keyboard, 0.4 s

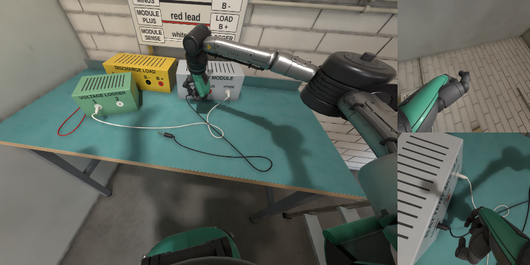R -20 315 486, -54 76 36, 78 61 -11, 15, tips 17 26 106, 17 68 108, 6 44 74, -10 41 66, -22 39 59. L -213 -347 134, 58 -51 63, 75 3 -66, 0, tips 52 -88 74, 17 -80 125, 4 -87 125, -13 -88 121, -28 -92 108. Base. Head -12 40. Camera 399, 3 76 65, 100 -4 0

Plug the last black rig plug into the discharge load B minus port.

R> d1 r5 s1 L> thumb -1 1 -2
